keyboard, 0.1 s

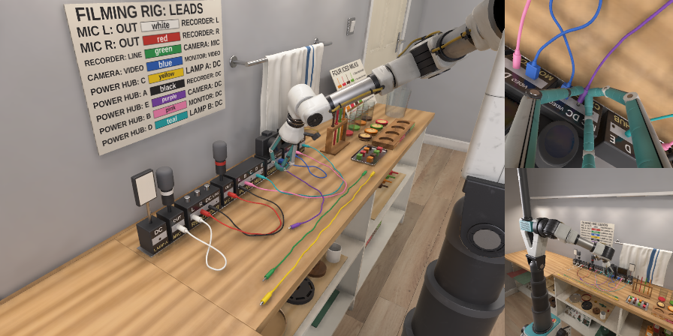R 100 565 1092, -18 94 28, -60 12 -79, 4, tips 0 -17 198, 5 1 199, -3 2 199. Base. Camera 600, 0 46 89, 100 0 0

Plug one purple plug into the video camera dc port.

> a1 r1 z10
